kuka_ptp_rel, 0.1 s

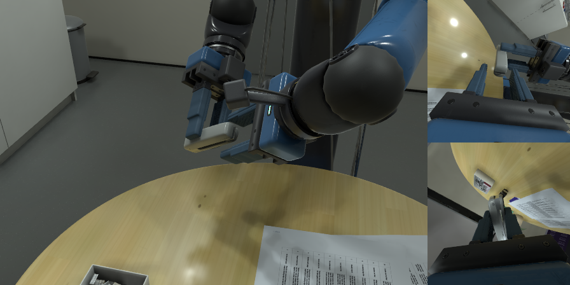R joints -13 -6 120 -12 -59 -31, 558 -147 148, 82 1 -57, -41 71 -58, 27. L joints -16 50 40 49 -104 126, 579 -95 164, -44 -64 -64, -82 -1 57, 46. Torso joints 623. Camera 1100 6 499, -81 -21 -54, -25 97 0

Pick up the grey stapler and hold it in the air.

R: GRIP(21.7)
L: GRIP(6.1)
